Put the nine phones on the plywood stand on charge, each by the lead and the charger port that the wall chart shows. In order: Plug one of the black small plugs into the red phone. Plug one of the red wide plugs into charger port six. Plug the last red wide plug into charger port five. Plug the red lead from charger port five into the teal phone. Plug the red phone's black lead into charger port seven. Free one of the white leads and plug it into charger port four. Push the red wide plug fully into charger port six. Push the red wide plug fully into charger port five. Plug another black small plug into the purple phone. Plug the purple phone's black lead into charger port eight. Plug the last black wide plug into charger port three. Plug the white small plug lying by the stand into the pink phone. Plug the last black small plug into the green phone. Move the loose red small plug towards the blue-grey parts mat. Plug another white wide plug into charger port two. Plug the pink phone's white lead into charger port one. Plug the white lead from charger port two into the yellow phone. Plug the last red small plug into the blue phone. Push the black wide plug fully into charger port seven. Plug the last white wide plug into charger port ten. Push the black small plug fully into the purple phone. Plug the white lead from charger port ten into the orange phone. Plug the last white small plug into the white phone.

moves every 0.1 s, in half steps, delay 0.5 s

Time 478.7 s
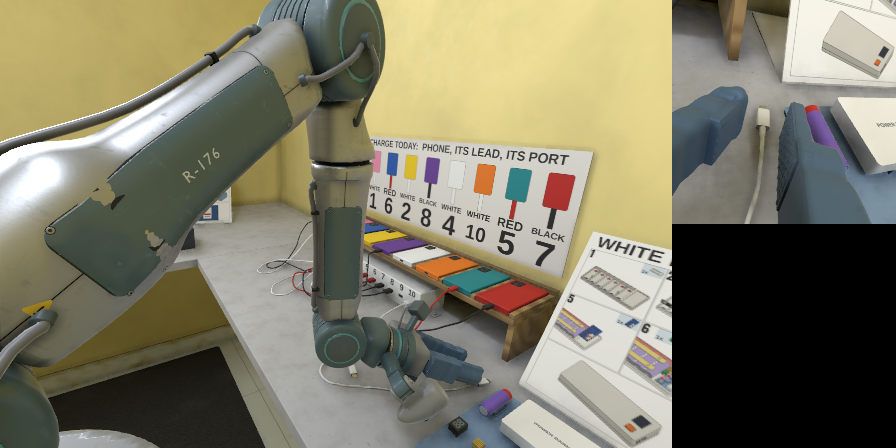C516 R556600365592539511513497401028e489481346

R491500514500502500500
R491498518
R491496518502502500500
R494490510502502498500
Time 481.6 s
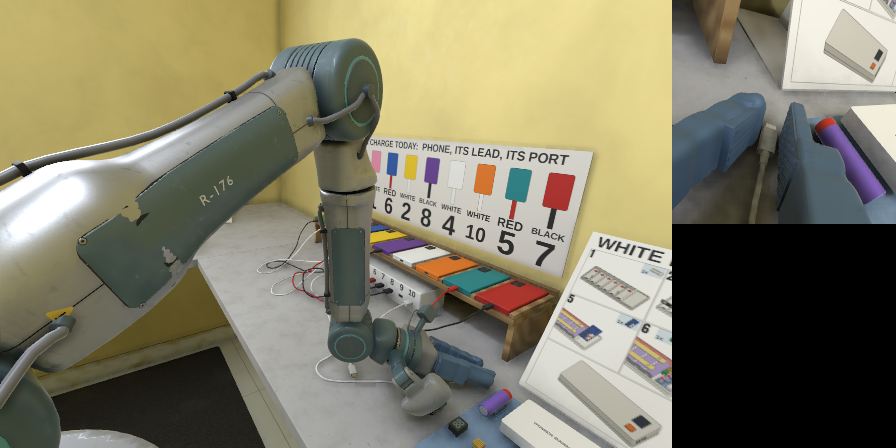C516 R565604369595532496500487401015e490492353

R496506500500500502495
hold
R496506500
hold
R494506496498498502497
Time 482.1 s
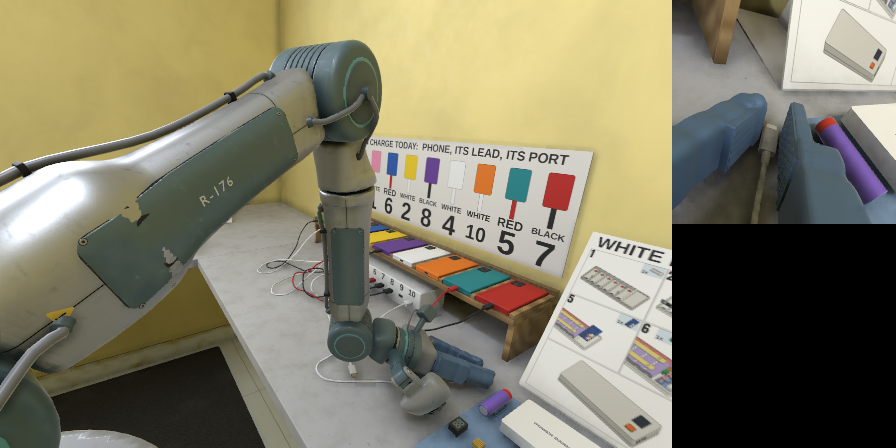C516 R565604369595531495499488401014e490492353

hold
R494502496
R494494496
R494486496
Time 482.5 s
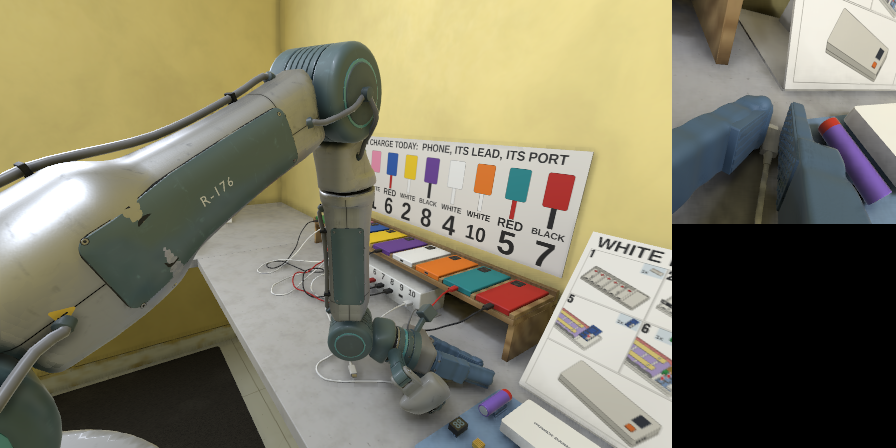C516 R565605370595532495499488401010e490492354

R496474498
R498474498
hold
hold
